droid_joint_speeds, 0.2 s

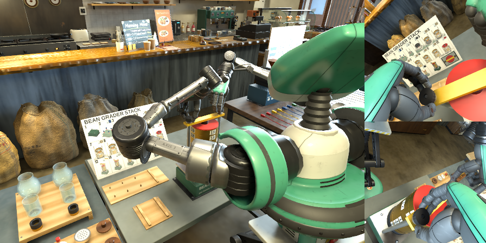R joints 103 16 -74 61 124 -100 -76, 502 -3 365, 0 2 -100, -64 77 1, 26, tips 15 27 124, 24 69 125, 6 66 125, -10 40 63, -21 39 57. L joints 100 50 -69 123 64 -107 82, 469 157 366, 2 1 -100, -94 -33 -2, 26, tips 15 -27 124, 23 -67 125, 6 -68 125, -10 -40 63, -21 -39 57. Torso joints 235. Base. Camera -316 529 790, 82 -35 -45, -39 -92 1

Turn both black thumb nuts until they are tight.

[-0.03, 0.16, 0.01, 0.24, -0.02, 0.25, 0.39, 0.90, 0.001, 0.009, -0.001, 0.000, -0.008, 0.000, 0.000, -0.008, -0.001, 0.000, 0.000, -0.013, 0.001, 0.000, -0.007, -0.04, 0.12, 0.06, 0.05, 0.07, 0.23, -0.38, 0.89, 0.000, 0.000, 0.000, 0.000, 0.000, 0.000, 0.003, 0.007, -0.002, 0.000, 0.000, -0.014, 0.001, -0.004, -0.008, 0.000, 0.000, 0.000, 0.00]
